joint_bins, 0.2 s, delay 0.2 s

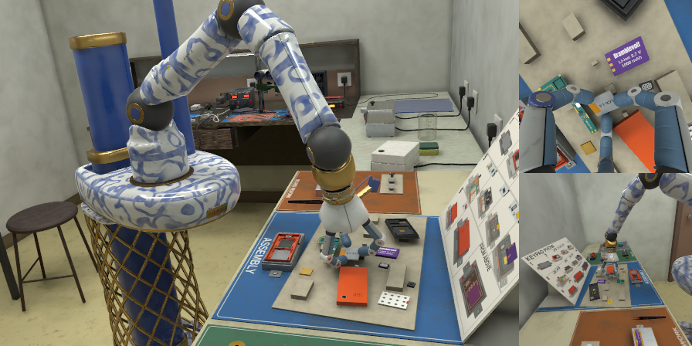R joints -22 50 -20 95 46 48 9, 541 131 17, -6 28 -96, 81 -55 -21, 32, tips 0 -26 132, 18 11 130, -21 14 132. Torso joints 541. Base. Camera 1035 -498 474, -73 61 -32, 66 74 -10

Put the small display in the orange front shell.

128 112 134 148 112 113 79 31 128 129 128 128 128 128 128 128 128 128 128 128 128
